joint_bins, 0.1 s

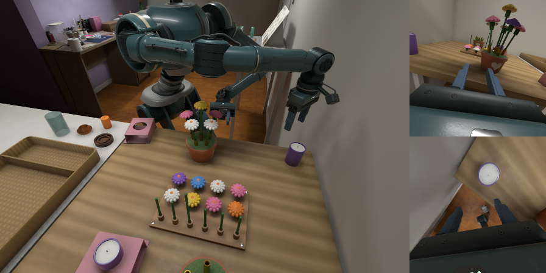R joints 95 3 -100 55 -80 85 -115, 561 -1 126, 0 0 -100, -23 -97 0, 72. L joints 59 29 -126 120 -69 -58 -63, 304 -68 52, 54 -84 1, -84 -54 -1, 40. Torso joints 358. Base. Camera 659 -630 517, -48 61 -64, 78 62 1

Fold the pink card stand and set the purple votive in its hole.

126 127 128 118 128 128 121 168 128 128 128 128 128 128 128 93 128 128 128 128
